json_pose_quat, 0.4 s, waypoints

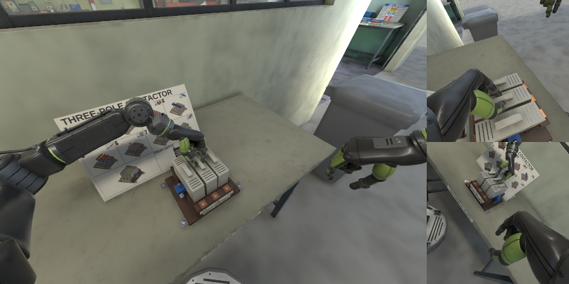R 333 -276 213, 0 0 -100, 43 90 0, 18, tips 15 24 124, 15 70 125, 6 44 74, -10 40 66, -21 39 60. L 416 83 143, -34 -28 -90, -65 76 1, 2, tips 17 -35 124, 16 -58 125, 7 -45 63, -10 -43 56, -22 -42 51. Base. Camera 100 7 536, 72 7 -69, 9 -100 0
{"right": {"position": [0.333, -0.276, 0.213], "rotation": [0.001, 0.223, 0.975, 0.002], "gripper": 0.018, "thumb": [0.015, 0.024, 0.124], "index": [0.015, 0.070, 0.125], "middle": [0.006, 0.044, 0.074], "ring": [-0.010, 0.040, 0.066], "little": [-0.021, 0.039, 0.060]}, "left": {"position": [0.416, 0.083, 0.143], "rotation": [0.213, 0.340, -0.913, 0.074], "gripper": 0.002, "thumb": [0.017, -0.035, 0.124], "index": [0.016, -0.058, 0.125], "middle": [0.007, -0.045, 0.063], "ring": [-0.010, -0.043, 0.056], "little": [-0.022, -0.042, 0.051]}, "base": [0.000, 0.000, 0.000]}

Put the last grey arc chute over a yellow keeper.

{"right": {"position": [0.337, -0.277, 0.212], "rotation": [-0.001, 0.223, 0.975, 0.002]}, "left": {"position": [0.416, 0.083, 0.146], "rotation": [0.217, 0.341, -0.912, 0.068], "gripper": 0.006, "thumb": [0.017, -0.031, 0.124], "index": [0.016, -0.062, 0.125], "ring": [-0.010, -0.044, 0.055]}}
